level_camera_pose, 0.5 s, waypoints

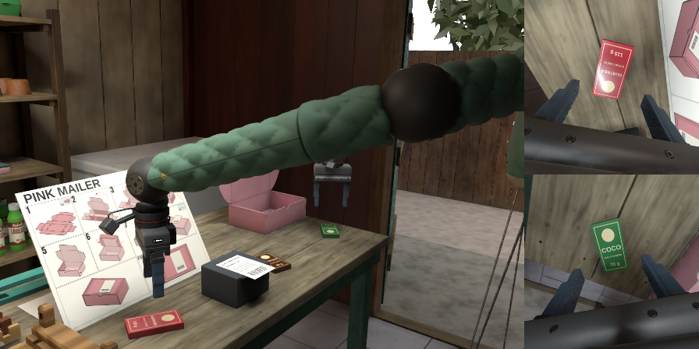R 225 437 1462, 0 100 0, -100 0 1, 78. L -208 436 889, 0 100 0, -40 0 92, 84. Base. Camera 538, 0 23 97, 100 -2 0
R556609615500600500400500501078 L448609472500600500460500592084 B500500500

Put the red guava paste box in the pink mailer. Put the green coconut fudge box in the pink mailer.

R556631615500600500400500501068 L448631472500600500461500592074
